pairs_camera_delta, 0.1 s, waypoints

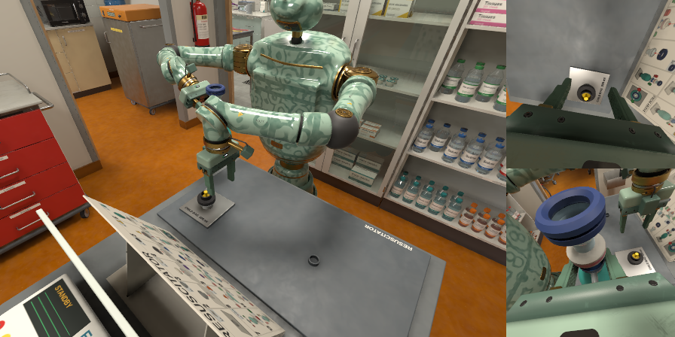R -118 -175 822, 68 73 -10, -60 47 -64, 45. L -90 42 716, -1 79 61, -63 47 -62, 69. Base. Camera 625, 2 -79 -61

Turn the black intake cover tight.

R: position x=+0 y=+0 z=+0 rotation rx=-0.3 ry=+0.5 rz=-0.5 grip=-7 | L: position x=-51 y=+5 z=+42 rotation rx=+0.0 ry=+0.0 rz=+0.3 | base forward=+0 left=-1 turn_left=+0.0
